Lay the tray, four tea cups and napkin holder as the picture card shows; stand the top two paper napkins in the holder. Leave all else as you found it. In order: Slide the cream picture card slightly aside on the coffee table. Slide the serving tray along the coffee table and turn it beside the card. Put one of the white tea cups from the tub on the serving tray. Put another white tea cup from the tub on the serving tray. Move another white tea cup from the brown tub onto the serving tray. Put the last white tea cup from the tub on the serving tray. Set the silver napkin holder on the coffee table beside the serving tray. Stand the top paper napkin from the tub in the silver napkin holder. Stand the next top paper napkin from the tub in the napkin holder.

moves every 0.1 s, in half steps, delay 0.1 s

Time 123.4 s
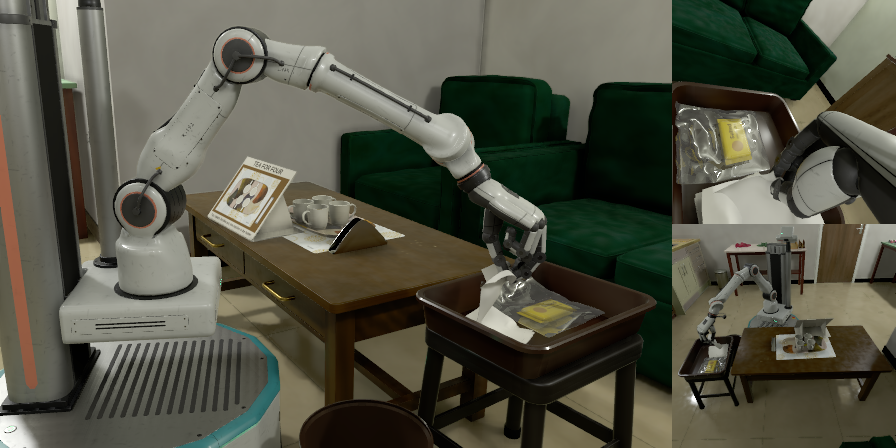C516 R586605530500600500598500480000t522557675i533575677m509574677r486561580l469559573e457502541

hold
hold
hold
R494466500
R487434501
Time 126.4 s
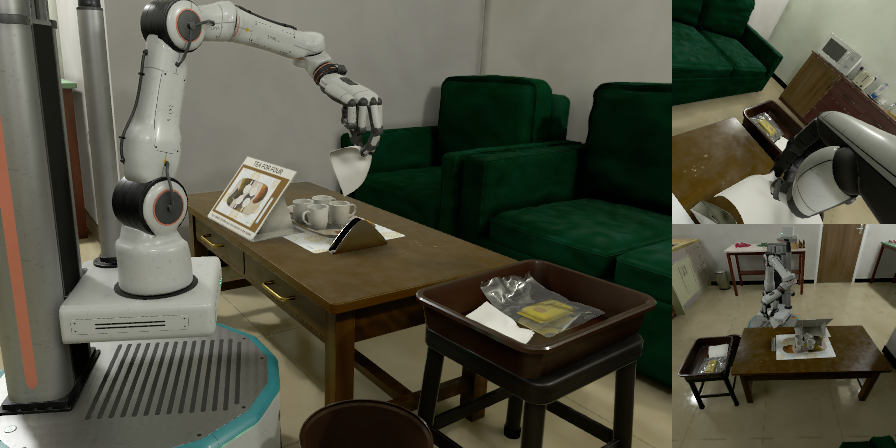C516 R517558622511599491577485437000t522557675i533575677m509574677r486561580l469559572e418489563

hold
hold
R499498498502500501500
hold
hold
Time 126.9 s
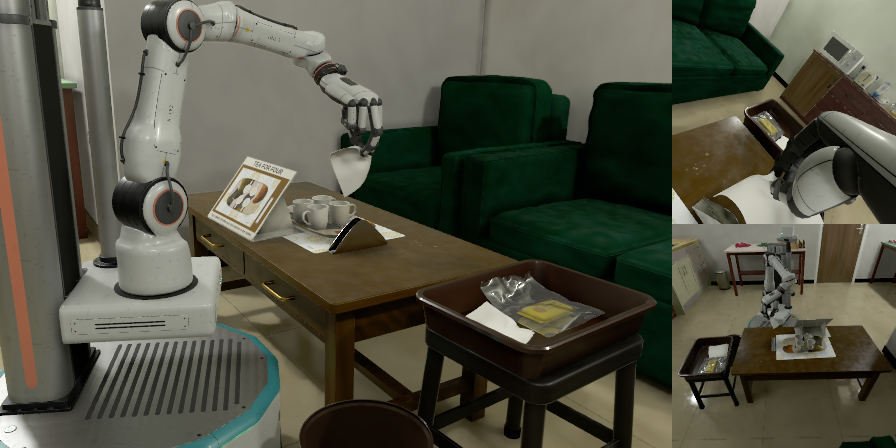C516 R517558622510599491577487438000t522557675i533575677m509574677r486561580l469559572e419489563

hold
R504508495502508499500
R507516490505516495500
R510522486506522493500
R510524486506524493500
R510524486504522495500
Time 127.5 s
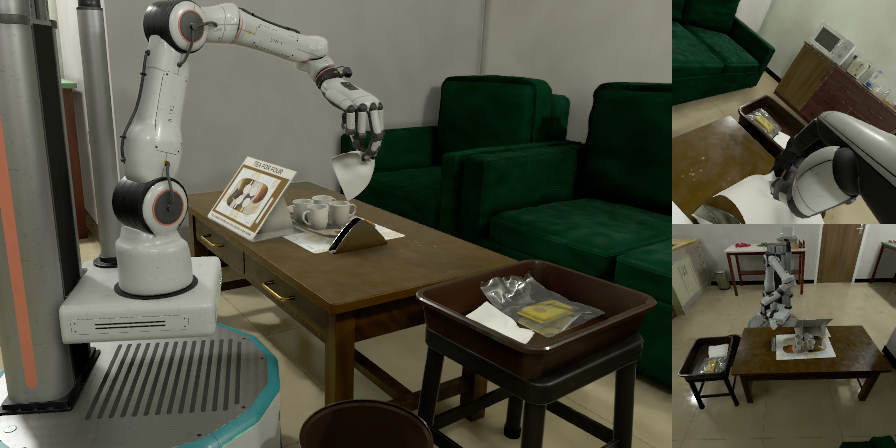C516 R519561621513599494569487429000t522557675i533575677m509574677r486561580l469559572e420489564

R508522486504522495500
R508528488504520495500
R507532490504516495500
R504536493503510497500
R501538498
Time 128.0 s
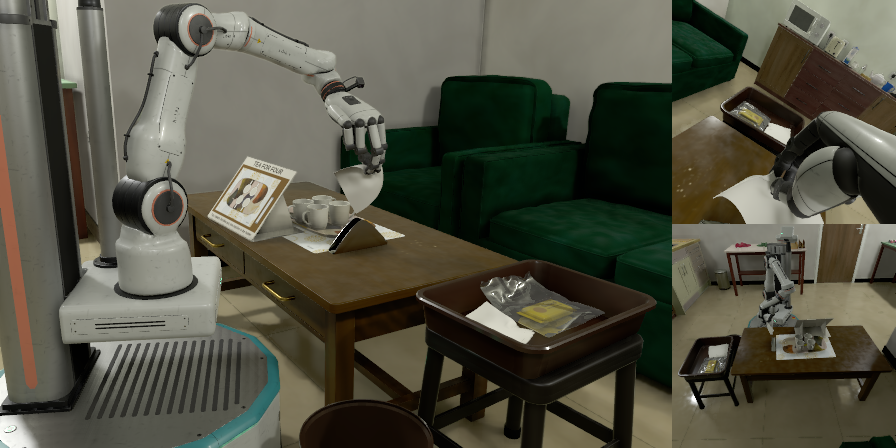C516 R521569618517598495554486417000t522557675i533575677m509574677r486561580l469559572e424491568

R498540499
R498540499
R497540503
R494542507
R490542514502500501500
